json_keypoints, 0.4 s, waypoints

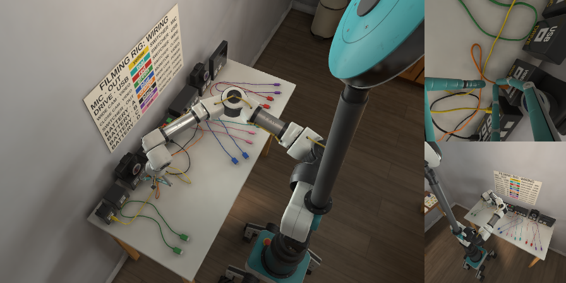R 685 67 48, 34 -3 -94, 94 -7 34, 16, tips 0 -29 167, 9 3 199, -4 3 200. Base. Camera 146 500 1367, 25 -47 -85, -88 -47 0
{"arm": {"points": [644.6, 70.5, 160.3, 668.8, 68.4, 41.5, 702.1, 65.9, 53.6], "thumb": [0.0, -28.7, 167.3], "index": [8.7, 2.9, 199.2], "middle": [-3.6, 3.1, 199.7]}, "base": [0.0, 0.0, 0.000]}

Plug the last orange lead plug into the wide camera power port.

{"arm": {"points": [653.7, 69.8, 159.8, 672.7, 68.1, 39.0, 716.9, 64.7, 55.2], "thumb": [0.0, -28.9, 167.5], "index": [-11.9, 1.3, 192.2], "middle": [18.3, 3.1, 191.1]}, "base": [0.0, -0.7, 0.000]}
